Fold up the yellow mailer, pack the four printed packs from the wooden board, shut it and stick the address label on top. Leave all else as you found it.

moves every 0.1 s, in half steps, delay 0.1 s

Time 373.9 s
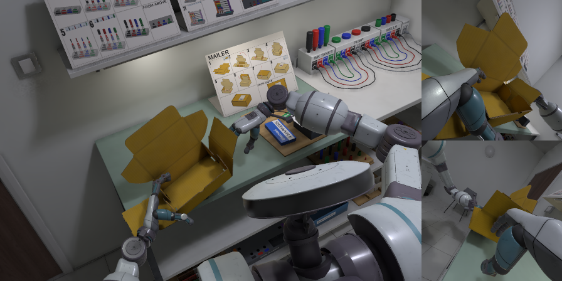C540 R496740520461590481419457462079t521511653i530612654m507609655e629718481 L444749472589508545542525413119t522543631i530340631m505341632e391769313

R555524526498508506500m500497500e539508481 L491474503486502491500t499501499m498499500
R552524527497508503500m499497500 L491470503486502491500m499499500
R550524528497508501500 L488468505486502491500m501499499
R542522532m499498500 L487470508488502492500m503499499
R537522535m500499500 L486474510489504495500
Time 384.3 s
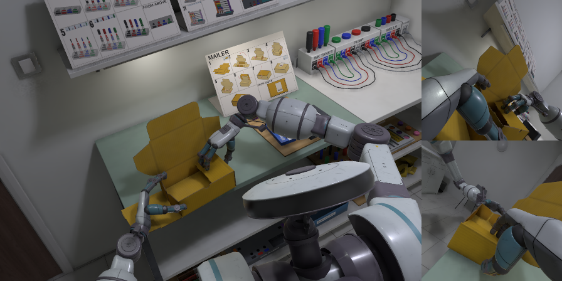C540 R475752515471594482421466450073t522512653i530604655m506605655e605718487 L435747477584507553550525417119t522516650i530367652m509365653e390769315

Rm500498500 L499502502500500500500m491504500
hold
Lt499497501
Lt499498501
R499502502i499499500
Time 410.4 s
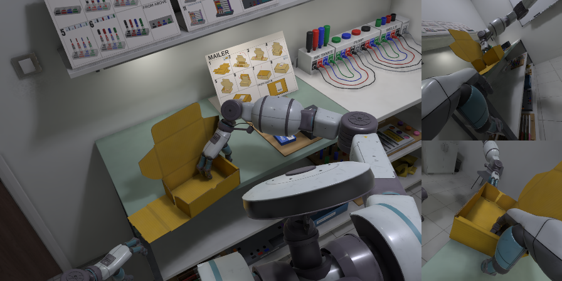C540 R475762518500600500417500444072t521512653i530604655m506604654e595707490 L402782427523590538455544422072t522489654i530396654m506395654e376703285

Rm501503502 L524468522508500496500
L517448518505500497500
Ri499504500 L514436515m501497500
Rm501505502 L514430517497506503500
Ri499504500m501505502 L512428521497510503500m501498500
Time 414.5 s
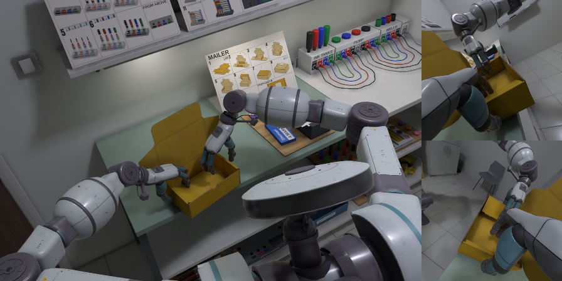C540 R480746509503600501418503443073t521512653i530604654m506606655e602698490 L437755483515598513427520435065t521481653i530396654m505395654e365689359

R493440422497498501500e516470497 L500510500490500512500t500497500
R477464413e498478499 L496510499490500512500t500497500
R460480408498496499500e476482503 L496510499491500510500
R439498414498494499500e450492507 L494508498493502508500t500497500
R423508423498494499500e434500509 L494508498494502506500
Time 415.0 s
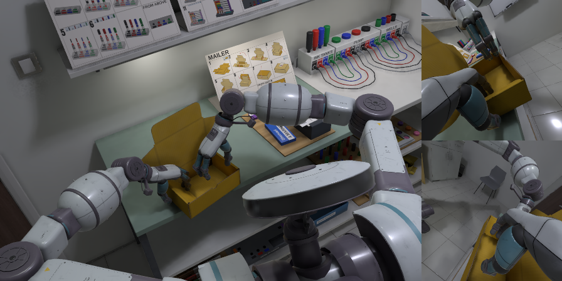C540 R475734488502600501419502442073t521512653i530604654m506605655e603691489 L436756483506600506426508434061t522477653i530396654m505395654e366685363

R418516441498494499500e424504508 L492508498t500498500
R423520457e429506505 L492508498497500503500t500498500
R439520473e442508503 L491508495496500505500t500498500
R457516484499500502500e464508501 L493508496t500498500
R475508494 L495504496497502503500t499498500
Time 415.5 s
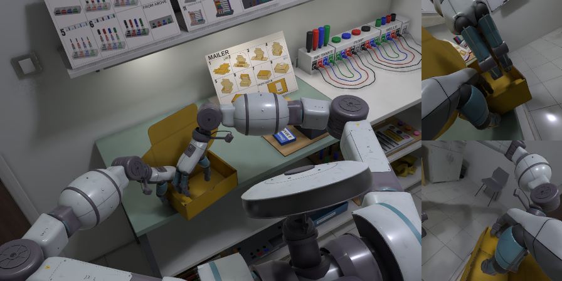C540 R458738476503600500421503439073t521512653i530604654m506605655e586691491 L434758482503600502425504434058t522474653i530396654m505395654e366685364

L493506496497502503500t499498500
L495506496497502503500t500498500
R500502500 L494506498497500503500t500498500
L496504499t500498500
Lt500498500
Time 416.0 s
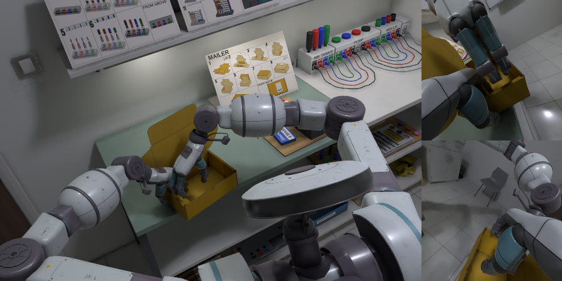C540 R455739475502600500421502439073t521512653i530604654m506605655e583692491 L432759481500600500424500435055t521471653i530396654m505395654e367684365

Lt500498500
Lt500498500
Lt500498500
Lt500498500
Lt500498500
Lt500498500
Lt500498500
Lt500498500
Lt500502499
Lt500493498i499507500m500503500
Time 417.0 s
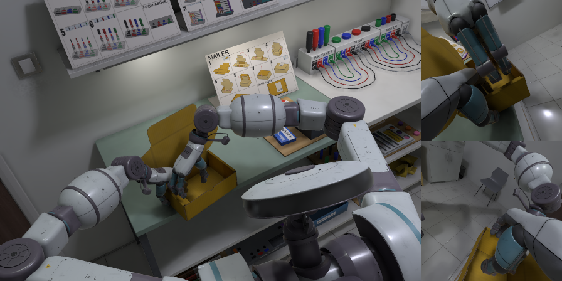C540 R455739475502600500421502439073t521512653i530604654m506605655e583692491 L432759481500600500424500435050t522466654i530396654m505395654e367684365

R496500505500502500500 L496500507500502500500t501484495i499513499m500506499
R490500512500506500500 L490500518500506500500t501488497i500510500m500505500
R480500525500510500500 L483500534500512500500t501489498i500508500m500504500e508498534
R469502538500516500500 L477502552500516500500t500493498i500507499m500504500e513498550
R464502549500520500500 L469500564500520500500t500492499i500508499m500504500
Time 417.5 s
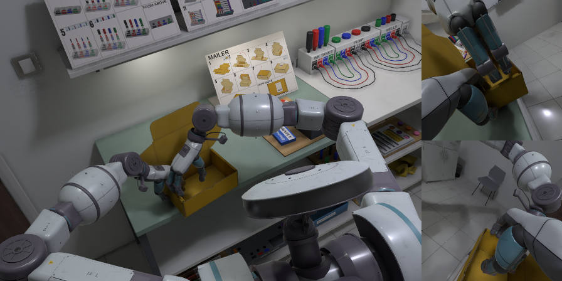C540 R452739479503600500418502443073t521512653i530604654m506605655e582692491 L430759485500600500421500439033t522456651i530404655m506401654e367685368

R461502551502522501500 L469502566500520500500t500491498i500509499m500504500
R466502542502518501500 L472502556500518500500t501491498i500509499m500504500
R476500530502514501500e484490499 L480500542499512502500t502489497i500510498m500505499
R486500517 L488498524501508503500t502488496i500511498m500506499e509498524
L497498510t502486496i499511498m500506499
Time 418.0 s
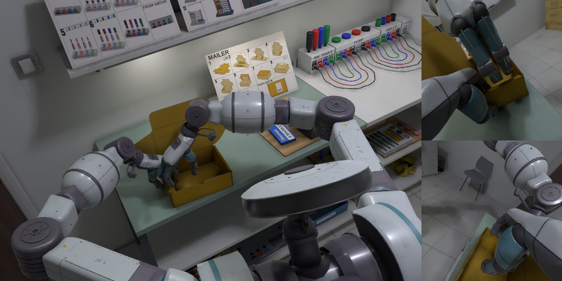C540 R444740489503600499410503457073t521512653i530604654m506605655e576691491 L423760499500600499413500452025t521453651i530409654m506405654e371687382

L499498502500500500500t502486495i499512498m500506499
R500498500 Lt502485495
Lt502484494i500513497m501507498
Lt503483494i500514497
hold
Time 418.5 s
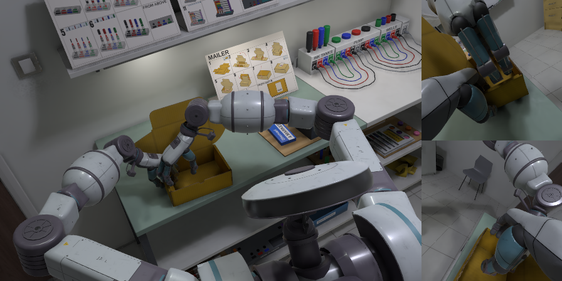C540 R444739489503600500410502457073t521512653i530604654m506605655e575690491 L423759500500600500412500452023t522452651i530410654m506407654e372687384

L501498498
L501498496
hold
Li499513497m500506499
hold
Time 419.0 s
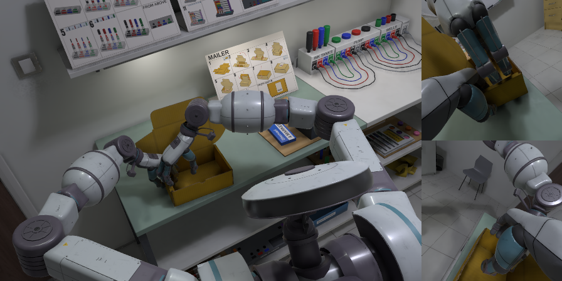C540 R444739489503600500410502457073t521512653i530604654m506605655e575690491 L423759499500600500412500452019t522449651i530412654m506409653e372687383

hold
hold
L498500499503500497500
L498500499504500493500
L496500499505500491500
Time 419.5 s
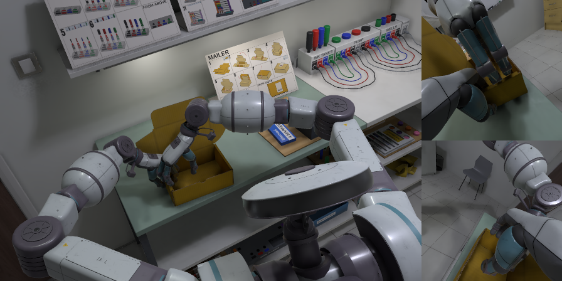C540 R444739489503600500410502457073t521512653i530604654m506605655e575690491 L423759499501600501412502452016t522448650i529413654m506410653e372687383

L496500499506500489500
L498500499506500489500t501487496i500512497m500505499
hold
hold
L500498500499500504500i500513497m500506498
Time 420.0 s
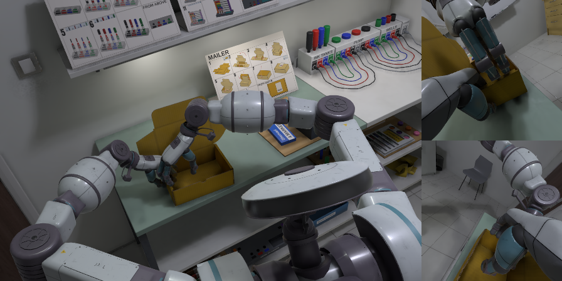C540 R444740489503600500410502457072t521512653i530604654m506604655e575690491 L423759499508600504412509453012t523445650i530414653m506411653e370691380

L502498501496500507500i500513497m500507498
L502498501494500511500t500489496i500513497
L504500501494500511500
L504500501495500509500t500489496i500511497
Lt500488496m500504499e505484510
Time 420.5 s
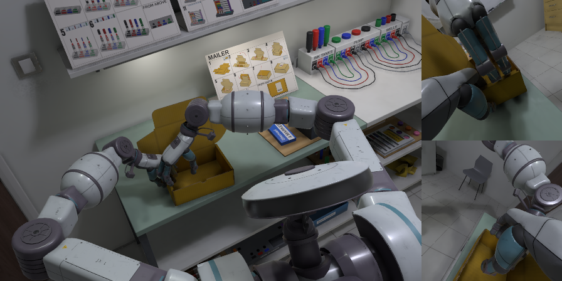C540 R444739489503600500410502457072t521512653i530604654m506604655e575690491 L423759499501600501412501452007t523444650i530418653m506415653e371688382

hold
Li500511497m500505499
Lt501488495
hold
R503502499499504502500 Lt500491497i500509498m500504499
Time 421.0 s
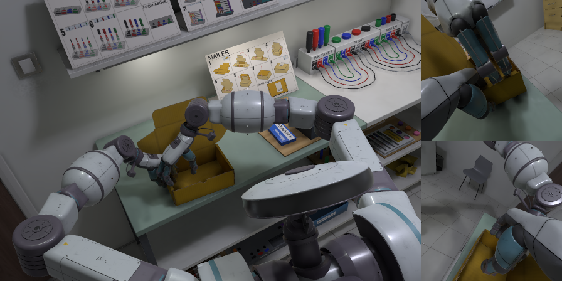C540 R444740489503600500410502457072t521512653i530604654m506604655e575690491 L423759499500600500412500452005t522443650i530419653m506416653e372686383

R506502495501512503500 Lt500494498i500507498m500503499
R509506492501516503500 L500500500t500495498
R509508492501514504500 L500502500t500495498i500506498
R508516494499508504500 Lt500496499i500505499
R506522500 L500504500t500496499m500502500
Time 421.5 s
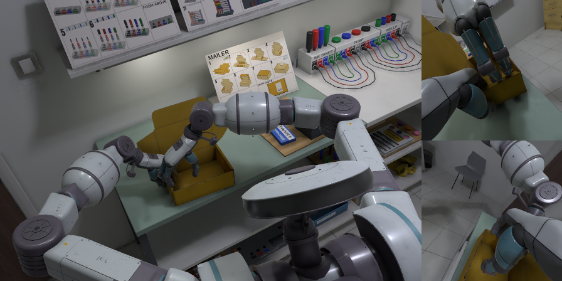C540 R445741488500600500406500466073t521512653i530605654m506604655e579689491 L423760499500600500412500452006t522444651i530419653m506416653e372687383

R506524502 Lt500496499i499504499
R506530502
R504532501i501498501e500500500
R502532501e494498500
R502530501502500492500i501497501
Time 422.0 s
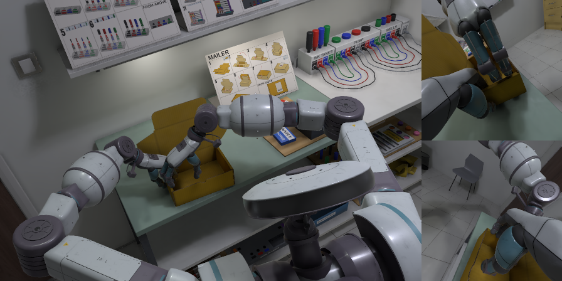C540 R446742488496600499406496467073t521512653i529606654m506604655e583692491 L423760499500600500412500452007t521445651i530419653m506416653e372687383

Ri501496501
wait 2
Ri501495501
Lm500502499
L497502503t502496499
Ri501494501
L497504503
Lt501495498
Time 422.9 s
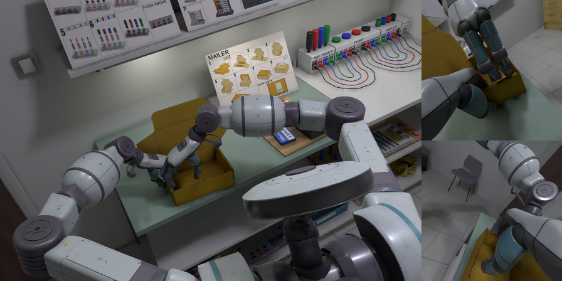C540 R446742488495600498406495467073t521512653i530605655m506604655e583692491 L423760499500600500412500452006t522445652i530419653m506416653e372687384

hold
Ri502494500
L497502503t501498500i500502500m500501500
Ri502493500 Lt500500501i500501500m500501500
Lt500501500i500499500m500499500
L497502503
Ri501493501 Lt500501500i500499500m500499500
Lt500502500i500499500m500499500
L499502502t500506500i500495500m500495500
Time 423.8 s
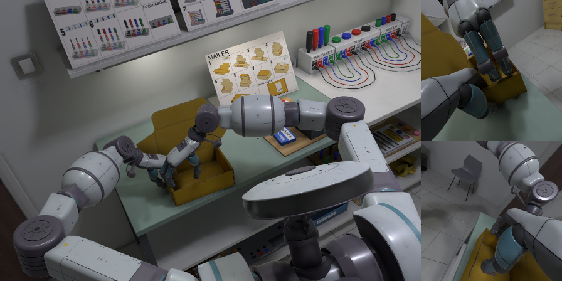C540 R446742488495600498406495468073t521512653i530605655m506604655e583692491 L423760499500600500412500452010t522446652i530417654m506415653e372687384

Lt500515501i500490501m500490501
Lt500522501i500487501m500488501
Ri500492500 Lt500524501i500487500m500488500
Lt500521500i500487500m500488500
Lt500516500i500488500m500488500
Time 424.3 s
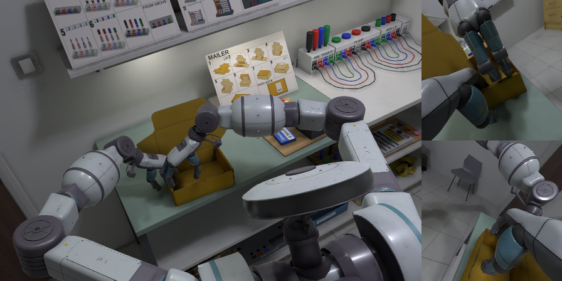C540 R446742488495600498406495467072t521512653i530604655m506604655e583692491 L423760499500600500412500452050t521471653i530402654m506400654e372687384

Lt500514500i500488500m500489500
Li500493500m500493500
Li500498500m500498500
Li500501500
R502532501i501493500 Li500502500m500502500
R504538501 Li500503500m500503500
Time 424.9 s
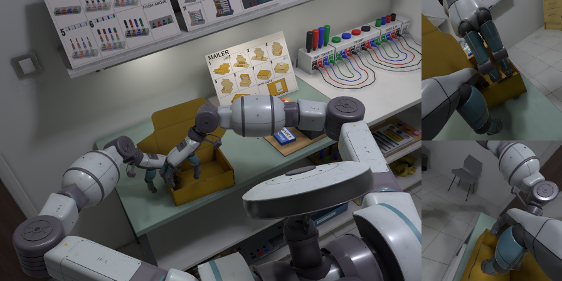C540 R446742488495600498406495467072t521512653i530604655m506604655e583692491 L423760499500600500412500452079t521488653i530389655m506388654e372687384

R504544501 Li500503500
R506550502 Li500503500m500503500
R506552502i501493501 Li500503500m500503500
R504552501 Li500503500m500503500
Lm500503500
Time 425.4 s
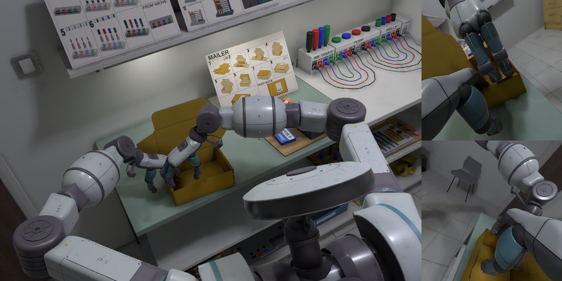C540 R446743488494600497406493468073t521512653i530605654m506604655e584694491 L423759499500600500412500452075t521488653i530393655m506392654e372687384

R502552501 Lm500503500
Ri501491502 Li500501500
hold
hold
hold
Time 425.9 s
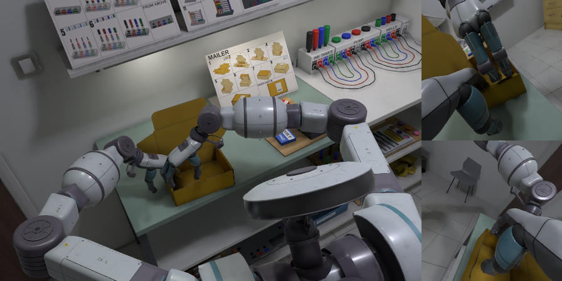C540 R446743488492600497406492468073t521512653i530605655m506604655e585695491 L423759499500600500412500452072t521488653i530396655m506395654e372687384

hold
Ri502490501 L496506505
L496508507
Ri502490500
hold
Ri501490500
